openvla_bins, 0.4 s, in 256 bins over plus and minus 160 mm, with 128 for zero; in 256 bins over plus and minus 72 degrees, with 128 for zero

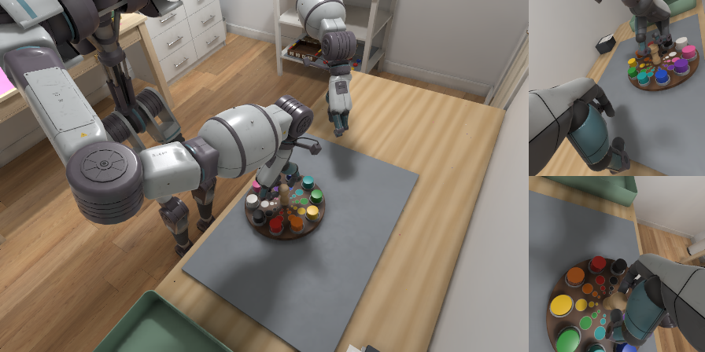R 59 42 965, 35 50 79, -83 56 1, 17, tips 24 32 133, 26 85 135, 9 54 93. L 233 -160 1071, 8 65 76, -10 -75 65, 28, tips 24 -25 133, 25 -91 135, 9 -55 92. Base. Camera 846, -8 -65 -76

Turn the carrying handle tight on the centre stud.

131 129 127 133 171 178 1 129 139 125 129 118 125 128 128 123 128 128 128 128 128 128 61 128 128 128 128 128 128 128 128 128 128 128 128
